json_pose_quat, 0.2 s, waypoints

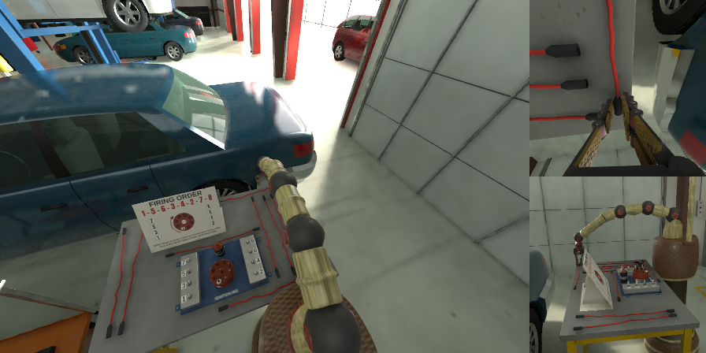R 861 -179 27, 8 -30 -95, 100 -1 9, 17. Base. Camera 62 164 1013, 66 -23 -72, -32 -95 0
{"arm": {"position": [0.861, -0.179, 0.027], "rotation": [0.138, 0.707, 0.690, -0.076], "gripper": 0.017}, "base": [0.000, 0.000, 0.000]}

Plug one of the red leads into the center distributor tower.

{"arm": {"position": [0.861, -0.179, 0.060], "rotation": [0.137, 0.707, 0.689, -0.076], "gripper": 0.000}}
